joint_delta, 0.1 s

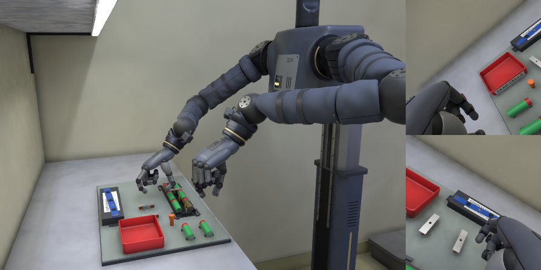R joints 49 30 -77 101 20 -67 79, 539 -56 54, 2 18 -98, 100 0 2, 37, tips 15 11 113, 15 82 114, 6 44 74, -10 41 66, -22 39 59. L joints 64 67 -85 129 35 -67 73, 463 225 153, 0 0 -100, -100 1 0, 7, tips 15 -31 124, 16 -62 125, 6 -43 74, -10 -40 66, -21 -39 60. Torso joints 793. Base. Camera 716 955 477, -30 -92 -23, -95 31 -1

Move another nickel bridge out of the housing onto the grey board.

R468558504586484476520501t500499501m500500500r500500500l500500500 L500501500500500501500500t500500500i500500500m500500500r500500500l500500500 B500500500
